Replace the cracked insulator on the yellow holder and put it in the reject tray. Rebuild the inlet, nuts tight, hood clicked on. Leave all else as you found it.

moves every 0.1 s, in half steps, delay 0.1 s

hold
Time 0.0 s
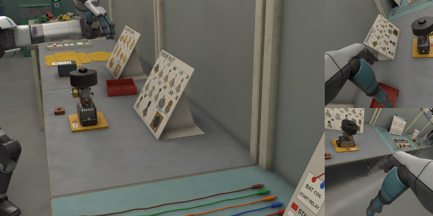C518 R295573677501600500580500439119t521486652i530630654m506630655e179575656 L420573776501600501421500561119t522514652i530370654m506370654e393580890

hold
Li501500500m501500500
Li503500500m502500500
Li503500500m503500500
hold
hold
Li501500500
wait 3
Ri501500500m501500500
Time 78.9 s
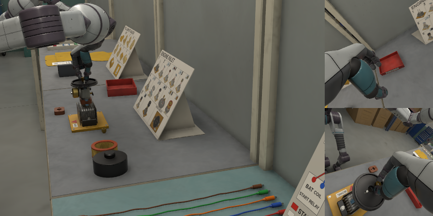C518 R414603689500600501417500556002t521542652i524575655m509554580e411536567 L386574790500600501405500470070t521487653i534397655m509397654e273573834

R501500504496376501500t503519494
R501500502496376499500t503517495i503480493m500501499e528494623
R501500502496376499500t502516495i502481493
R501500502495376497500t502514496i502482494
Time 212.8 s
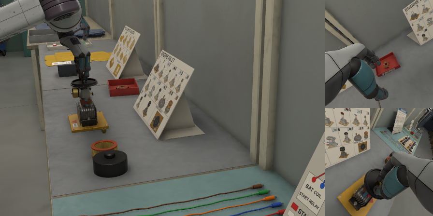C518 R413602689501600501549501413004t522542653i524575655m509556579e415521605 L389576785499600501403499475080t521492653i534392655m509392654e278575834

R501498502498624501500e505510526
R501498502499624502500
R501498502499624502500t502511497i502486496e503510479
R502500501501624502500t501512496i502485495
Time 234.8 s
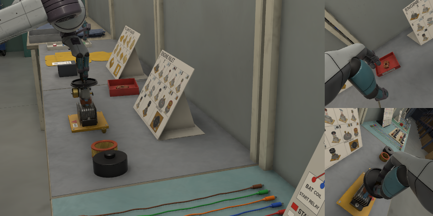C518 R413603689501600501532500405002t522543653i524575654m509555579e416522607 L389577785499600501403499475080t521492653i534392655m509392654e278575834

R498498501498622501500
R500498500501622502500e501506479
R500500500501624502500
R498498501501624502500
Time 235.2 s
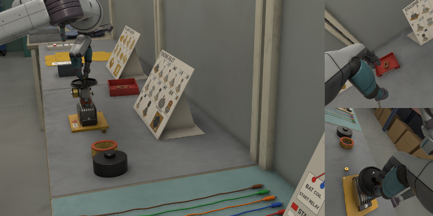C518 R414603689501600499447500415002t522543653i524575654m509555579e417525608 L389577785499600501403499475080t521492653i534392655m509392654e278575834

R500500500502622501500e493508417
R500500500502622501500
R500498500502622499500e476494391
R500500500502624499500
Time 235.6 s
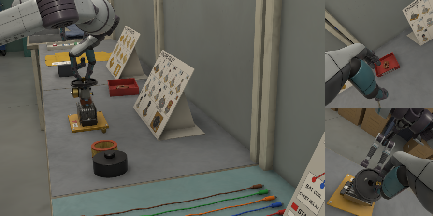C518 R414603689500600498401500489002t522543653i524575654m509555579e415525593 L389576785499600501403500475080t521492653i534392655m509392654e278575834

R500500500504622499500e455478382
R499500498504620501500t505521492m500501499
R499498498504616499500t505516495i502486495e438450404
R499498498504600499500t502506499i500495499m500499500
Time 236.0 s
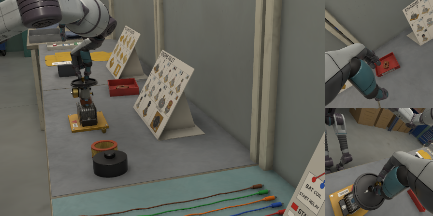C518 R414603689499600498429501570002t519543652i524575654m509555579e407520571 L389576785499600501403500475080t521492653i534392655m509392654e277575834

R500498500503582497500t502500500i500501500m500499501e441422464
R500500500503572497500t502499500
R498500499503554497500i500501500
Rt502500500i500501500
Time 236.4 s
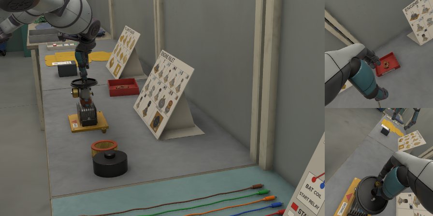C518 R414602689498600500486500599005t518540653i524576654m509555579e395504563 L389577785499600501403499475080t521492653i534392655m509392654e278575834

R497500497499506498500t502499500i500502500
hold
hold
hold
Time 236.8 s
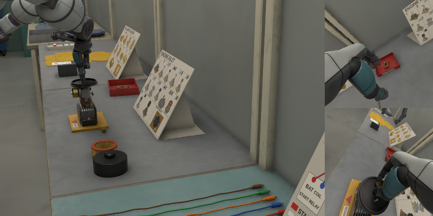C518 R414602689499600501498499600007t520539653i524578654m509555579e391498564 L389576785499600501403500475080t521492653i534392655m509392654e278575834

Rt500499500m500500502
R500500500500496500500t501498500i499500500m500499507
R500496500500472500500i499501500m500499509
R502490501500444500500t501498500m500498506
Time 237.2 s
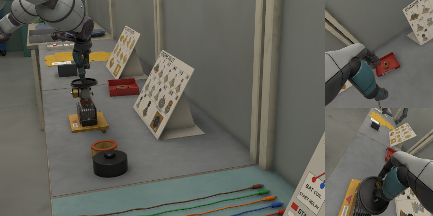C518 R414602689499600500496500600008t520538653i524578654m509554582e392499564 L389576785499600501403500475080t521492653i534392655m509392654e278575834

R506488498500430500500i500501501m500499504
R504492501501416502500m500500503
R501496502499398502500e561566561
R499506504499386502500t501503500i500498500m500502503
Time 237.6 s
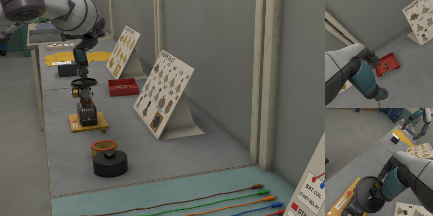C518 R414600688500600500451500587010t521536653i524580655m509553589e401516563 L389576784499600501403500475080t521492653i534392655m509392654e278575834

R500516506498380501500t500504501i500495500e558538611
R501518504499404502500e542524597
R501510504497450503500t501500500i500498500e521508557
R500502500t501507498i501492498m500500499e508504523
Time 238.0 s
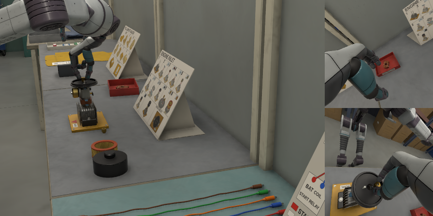C518 R414602689499600501404499527006t521539654i524576655m509555592e412525581 L389577785499600501403499475080t521492653i534392655m509392654e278575834

R499500498498498499500t501514495i502485495m500499496
Rt501518494i503481493
Rt502518494m500500496
R501500498500526500500t503520493i504479492m500500496
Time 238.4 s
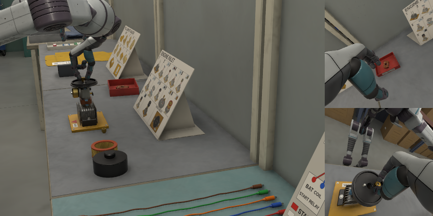C518 R414603689499600500402499521003t521541653i524574655m509554589e413526584 L389576785499600501403500475080t521492653i534392655m509392654e278575834

R501500496500574500500t503521493i504478492m500500496
R501500496499608498500m500500496e455468404
R501498496501618498500t505521493m500500496
R499498498504610499500t509520494m500500496
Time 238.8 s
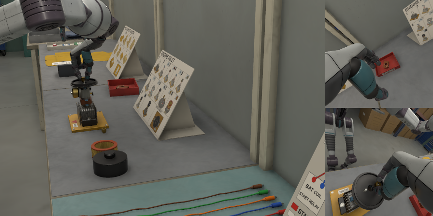C518 R414603689499600498421500561002t517542652i525574655m509554584e409523573 L389577785499600501403500475080t521492653i534392655m509392654e278575834

R499498496504592499500t511518495i502480493m500500496e440434445
R501498498504578499500t512517495i502482493m500501497
R499498498502568499500t513515496i502484494
R497498497502544499500t512512497i501487496m500501499
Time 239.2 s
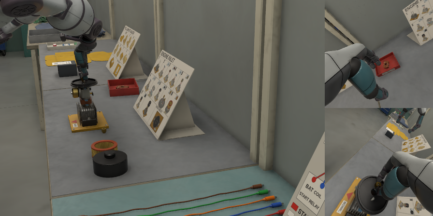C518 R414603689499600500478500597001t515543652i524574655m509555579e397509562 L389577785499600501403499475080t521492653i534392655m509392654e278575834

Rt513511497i501489496
hold
Rt510511497i502489496
Rt504509498i501490497
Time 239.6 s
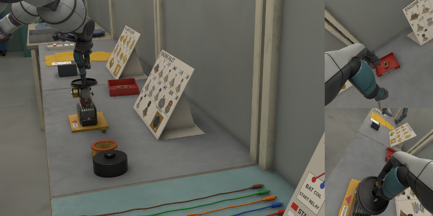C518 R414603689499600501497499600004t521541653i524575655m509555579e392500563 L389577785499600501403499475080t521492653i534392655m509392654e278575834

Rt498503499i500496499
Rt496499500i500499500
Ri500501500
Rt498499500
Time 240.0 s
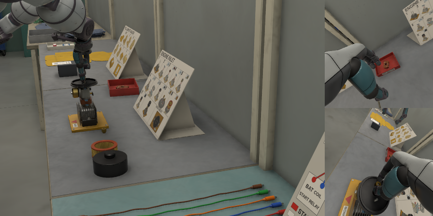C518 R414603689499600501497499600005t521541653i524576655m509555579e392500563 L389577785499600501403499475080t521492653i534392655m509392654e278575834

Rt499499500
Rt500497500i500502500
Rt500497500
Rt500498500
Rm500499505
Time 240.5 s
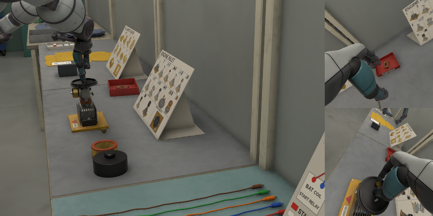C518 R414603689499600501497499600009t520538653i524579655m509555579e392500563 L389577785499600501403500475080t521492653i534392655m509392654e278575834

R500498500500496500500t501499500i500501500m500500507
R500494500500470500500m500499507
R502490501500444500500m500500503
R504488499500430500500m500500503
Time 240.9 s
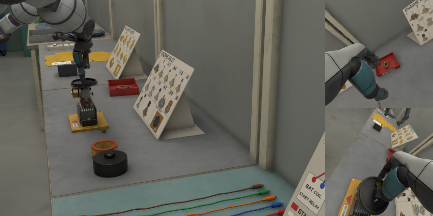C518 R413602689499600500488500599011t520536653i524580655m509555585e394504562 L389576785499600501403500475080t521492653i534392655m509392654e278575834

R504492501500414500500e554574534
R501496504499396502500i500499500m499500507e561560567
R500504506499384502500t501503501i500496500
R500514506499380502500t501504501i500494500
